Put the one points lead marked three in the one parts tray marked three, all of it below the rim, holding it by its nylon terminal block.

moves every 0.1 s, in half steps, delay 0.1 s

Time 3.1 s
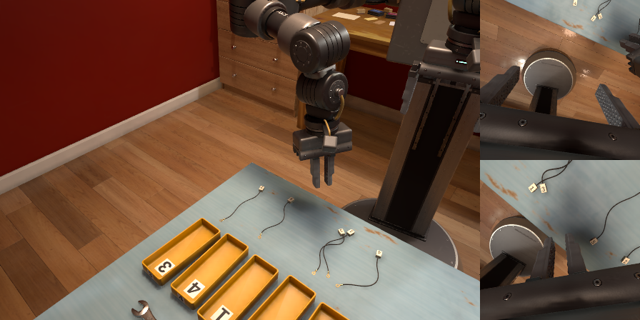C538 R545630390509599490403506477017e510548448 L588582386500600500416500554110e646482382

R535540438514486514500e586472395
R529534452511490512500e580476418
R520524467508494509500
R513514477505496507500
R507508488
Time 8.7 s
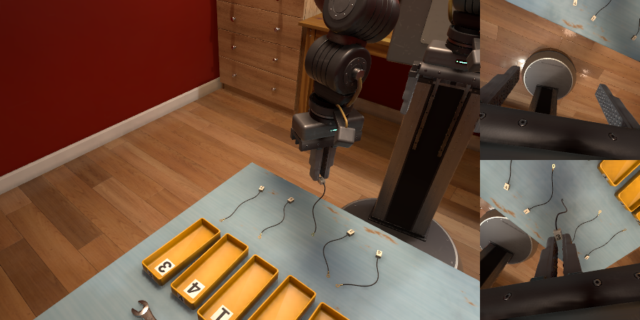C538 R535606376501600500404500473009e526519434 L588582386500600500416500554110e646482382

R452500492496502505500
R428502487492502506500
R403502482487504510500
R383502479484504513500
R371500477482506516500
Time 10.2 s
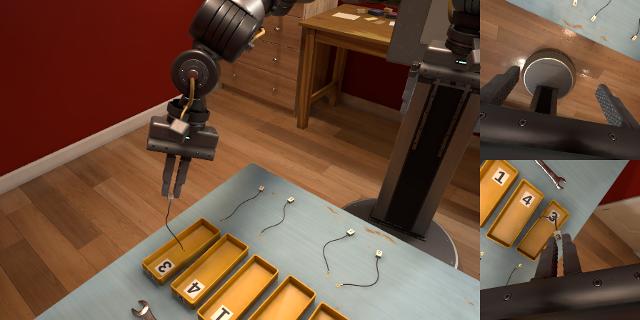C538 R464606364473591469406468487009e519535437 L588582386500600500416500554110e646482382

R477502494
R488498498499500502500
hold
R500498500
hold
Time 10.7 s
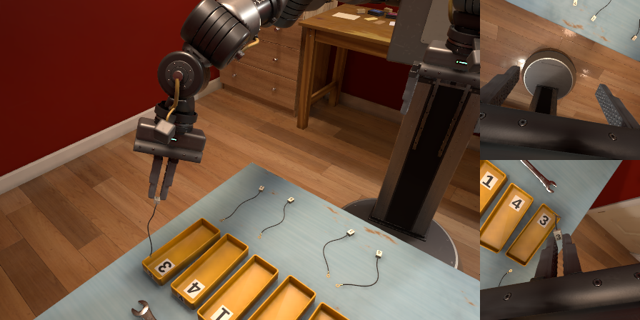C538 R461607364472590468407467488009e521538434 L588582386500600500416500554110e646482382

hold
hold
hold
hold
hold
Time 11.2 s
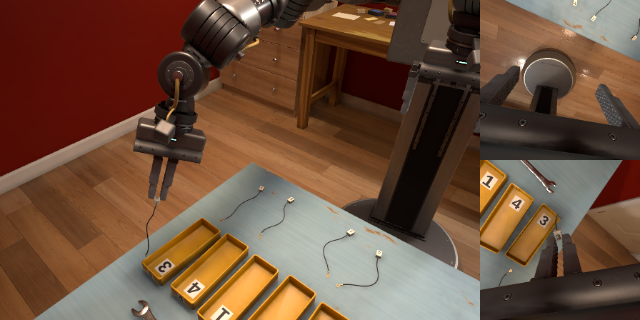C538 R461607364472590468407467488009e522538434 L588582386500600500416500554110e646482382

hold
hold
hold
hold
hold
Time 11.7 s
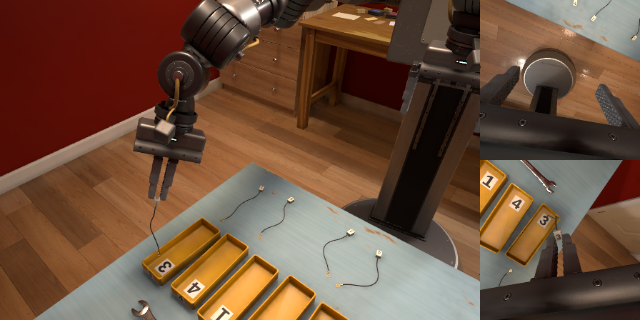C538 R461607364472590468407467488009e522538434 L588582386500600500416500554110e646482382

hold
R500506500
R502516501
R507534504
R515548510501500498500
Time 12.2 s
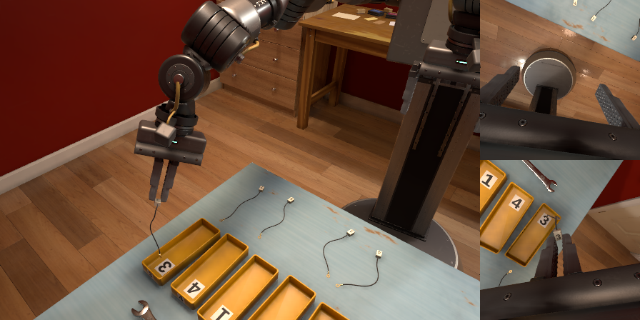C538 R461609364472590468407467488009e521539435 L588582386500600500416500554110e646482382

R531558523508500494500
R546560532513500487500
R556560539517500483500
R558560540520500482500
R549562535518500484500
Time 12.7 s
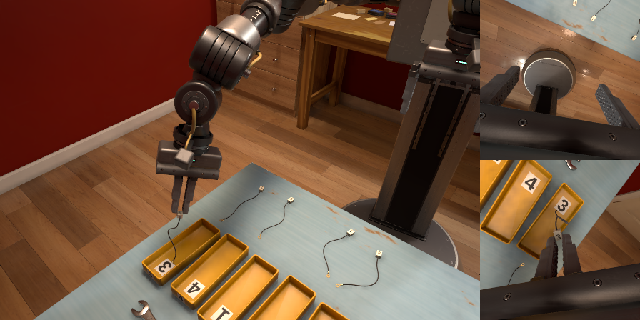C538 R470622370479595476404475486009e518542438 L588582386500600500416500554110e646482382

R535562524514500486500
R521560512510500490500
R510558503e529546474
R504550498e521540484
R501542498
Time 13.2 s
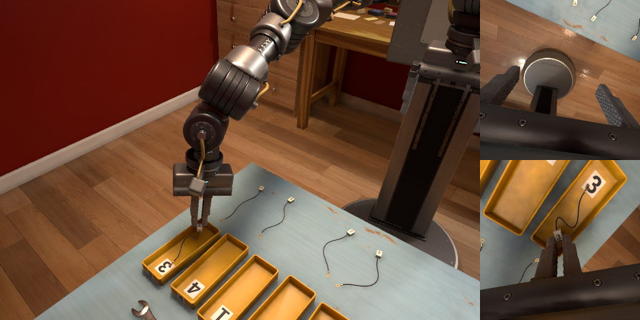C538 R477636374487598485402485484009e523551433 L588582386500600500416500554110e646482382

R501534498
R500526500
R500520500
R500512500
hold
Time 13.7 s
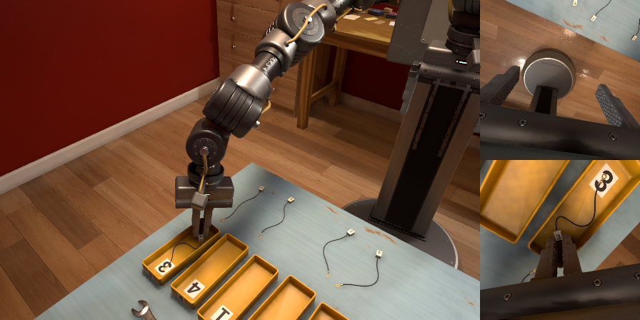C538 R477644374487598485403485484009e526559431 L588582386500600500416500554110e646482382

hold
hold
R500498500500502500510
R500498500500502500507
hold
R500500500
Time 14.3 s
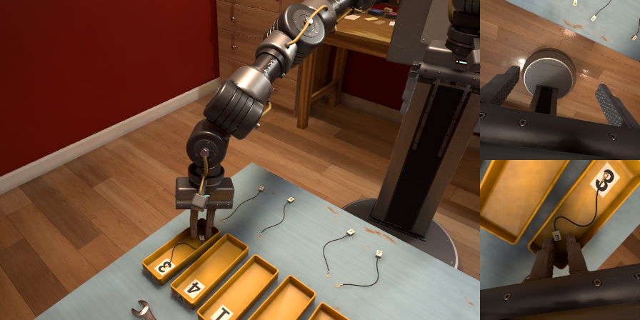C538 R477644374487598485402485485019e526559431 L588582386500600500416500554110e646482382

R500496500
R500492500
R500478500
R500464500
R502448501500498500503
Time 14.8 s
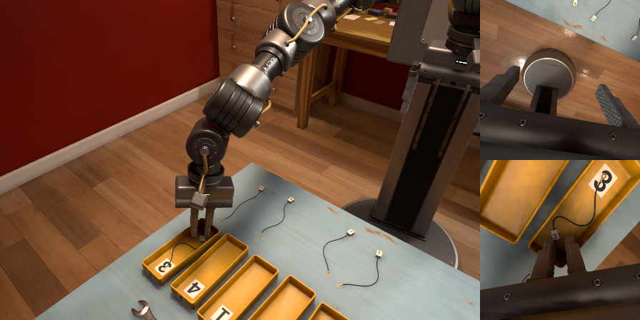C538 R477642374487598485402485485016e525556432 L588582386500600500416500554110e646482382

R500432503
R498420512500500500525
R498414519
R496420527500500500523
R496432527
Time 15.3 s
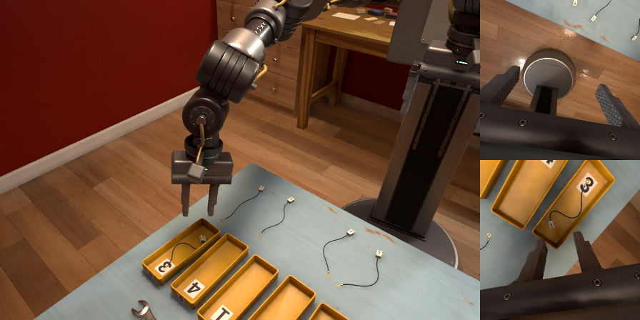C538 R476625376487598484402484484048e516541439 L588582386500600500416500554110e646482382

R495450522501500498505
R499468514
R499484507
R500492503
hold
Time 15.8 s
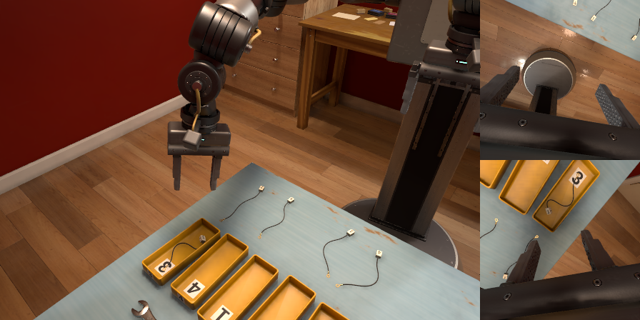C538 R476615380487598485402485484060e514535444 L588582386500600500416500554110e646482382

hold
hold
hold
hold
hold
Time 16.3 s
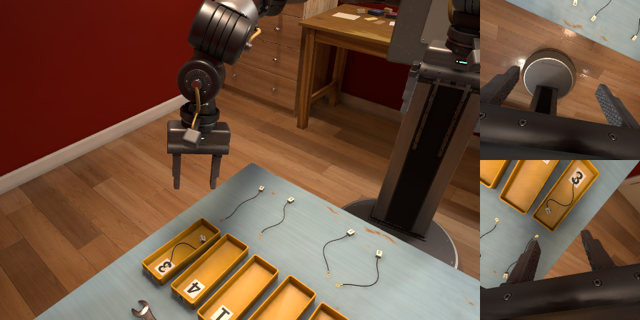C538 R476615380487598485402485484060e514535443 L588582386500600500416500554110e646482382

hold
hold
hold
hold
hold
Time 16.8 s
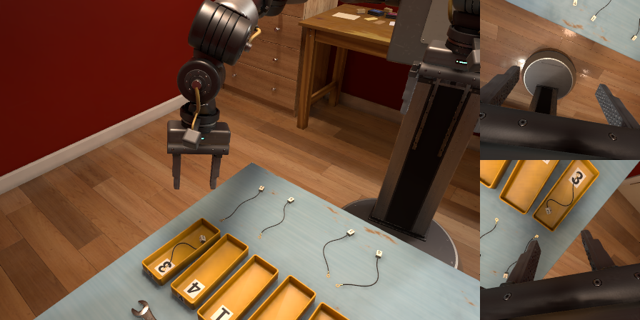C538 R476615380487598485402485484060e514535443 L588582386500600500416500554110e646482382

done
